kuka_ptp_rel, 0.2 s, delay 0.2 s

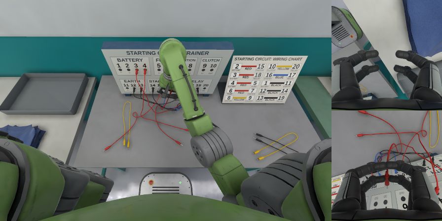R joints -25 -10 87 47 68 -161 23, 489 -19 1068, 13 -1 -99, 30 95 3, 0, tips 18 -6 128, 18 4 128, -18 10 131, -18 -10 131. L joints 71 2 73 32 132 138 -59, 252 643 976, 6 -4 -100, 45 89 0, 33, tips 19 25 131, 18 -24 131, -18 -24 131, -18 24 131. Torso joints 762. Base. Head 0 60. Camera 99 3 1592, 50 0 -87, 0 -100 0

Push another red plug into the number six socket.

R: PTP_REL {A1 1.36, A2 8.56, A3 -7.12, A4 -5.13, A5 -6.19, A6 8.01, A7 -10.80}
L: PTP_REL {A1 0.11, A2 -0.11, A3 0.32, A4 -0.05, A5 -0.16, A6 0.28, A7 -0.29}
L: GRIP(32.9)
SET_torso({t1 -1.2})
